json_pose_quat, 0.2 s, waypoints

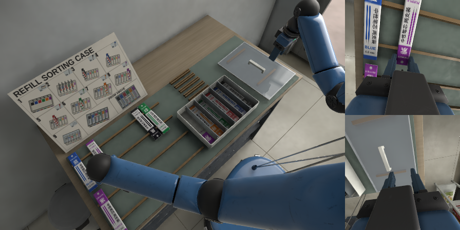R 376 -402 108, 10 -1 -99, -15 -99 0, 44. L 583 408 33, 27 -4 -96, -13 -99 0, 33. Base. Camera 246 395 830, 35 -34 -87, -76 -65 -5
{"right": {"position": [0.376, -0.402, 0.108], "rotation": [0.004, 0.996, -0.077, 0.050], "gripper": 0.044}, "left": {"position": [0.583, 0.408, 0.033], "rotation": [0.009, 0.988, -0.066, 0.138], "gripper": 0.033}, "base": [0.000, 0.000, 0.000]}

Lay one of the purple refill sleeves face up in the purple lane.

{"right": {"rotation": [0.003, 0.996, -0.078, 0.051]}, "left": {"position": [0.581, 0.405, 0.051], "gripper": 0.000}}
